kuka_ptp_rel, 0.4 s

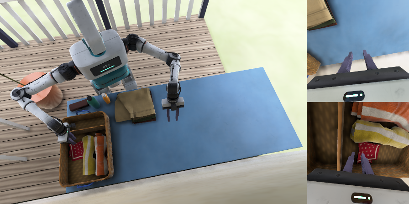R joints 99 90 -105 117 -102 76 -43, 397 -452 67, 20 -7 -98, 93 -31 21, 26. L joints 82 38 -58 80 72 -91 14, 633 225 217, 39 -16 -90, 38 92 0, 42. Torso joints 328. Base. Camera 861 -10 1296, -34 16 -93, 48 88 -3

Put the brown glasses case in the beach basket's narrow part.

R: PTP_REL {A1 2.49, A2 -0.36, A3 4.07, A4 -0.13, A5 3.89, A6 6.42, A7 -0.94}
R: GRIP(26.1)
